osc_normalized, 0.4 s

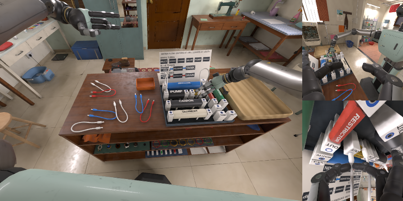R 734 -300 927, 31 54 -79, -82 57 7, 2, tips 0 -13 128, 23 94 135, 0 7 130, -23 97 134. L 599 234 1313, -32 -93 -18, -95 32 1, 43, tips 0 31 129, 23 -102 129, 0 -29 131, -23 -102 129. Base. Head 6 50. Camera 131 7 1475, 63 6 -77, 10 -100 0

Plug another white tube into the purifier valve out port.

[-0.004, 0.000, 0.049, 0.000, 0.000, 0.000, 1.00, 0.000, 0.000, 0.000, 0.000, 0.000, 0.000, 0.000, 0.000, 0.000, 0.000, 0.000, 0.000, 0.000, 0.000, 0.000, 0.000, 0.000, 0.000, 0.32, 0.000, 0.000, 0.000, 0.000, 0.000, 0.000, 0.000, 0.000, 0.000, 0.000, 0.000, 0.000, 0.000, 0.000, 0.000, 0.000, 0.000]
